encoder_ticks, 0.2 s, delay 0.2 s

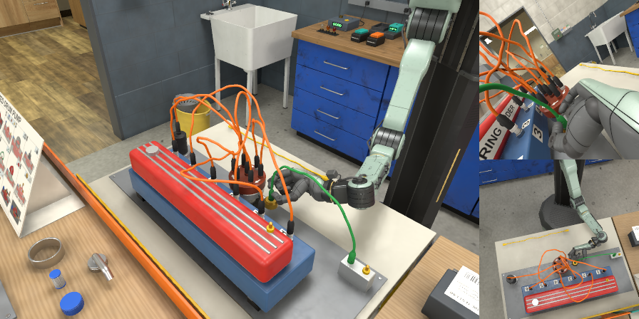R joints -44 27 74 -73 -91 157, 696 251 905, 93 -7 -35, -8 -100 -3, 12, tips 22 35 129, 23 78 131, 8 53 86, -13 50 76. Torso joints 569. Base. Camera 982 1008 1618, -20 -78 -59, -97 25 -1
1549,2358,2894,1223,1018,3832,12,22,35,129,23,78,131,8,53,86,-13,50,76,569,0,0,2048

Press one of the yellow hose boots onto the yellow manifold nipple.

1482,2297,3065,1211,949,3715,11,22,35,129,23,78,131,8,52,89,-13,48,80,568,0,0,2048
